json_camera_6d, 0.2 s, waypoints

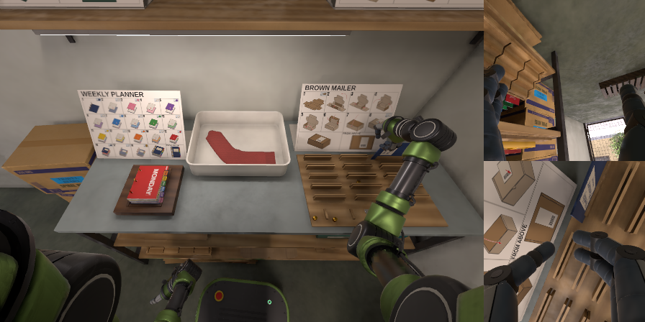R 553 -83 771, 27 21 94, 46 83 -31, 21, tips 0 -20 145, 12 18 146, -12 18 146. L -351 573 898, -48 41 77, -52 57 -63, 126, tips 0 75 145, 12 -74 147, -12 -74 147. Base. Head 6 53. Camera 1522, 0 -61 -80
{"right": {"position": [0.553, -0.083, 0.771], "rotation": [0.848, -0.515, -0.128, 0.458, 0.832, -0.312], "gripper": 0.021, "thumb": [0.000, -0.020, 0.145], "index": [0.012, 0.018, 0.146], "middle": [-0.012, 0.018, 0.146]}, "left": {"position": [-0.351, 0.573, 0.898], "rotation": [0.705, 0.706, 0.060, -0.520, 0.574, -0.633], "gripper": 0.126, "thumb": [0.000, 0.075, 0.145], "index": [0.012, -0.074, 0.147], "middle": [-0.012, -0.074, 0.147]}, "base": [0.000, 0.000, 0.000], "head": [0.099, 0.919]}

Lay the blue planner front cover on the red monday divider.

{"right": {"position": [0.620, -0.092, 0.776], "rotation": [0.951, -0.305, -0.053, 0.251, 0.861, -0.442], "gripper": 0.021, "thumb": [0.000, -0.020, 0.145], "index": [0.012, 0.017, 0.146], "middle": [-0.012, 0.018, 0.146]}, "left": {"position": [-0.351, 0.573, 0.898], "rotation": [0.706, 0.706, 0.060, -0.520, 0.574, -0.632], "gripper": 0.126, "thumb": [0.000, 0.075, 0.145], "index": [0.012, -0.074, 0.147], "middle": [-0.012, -0.074, 0.147]}, "base": [0.000, 0.000, 0.000], "head": [0.097, 0.919]}
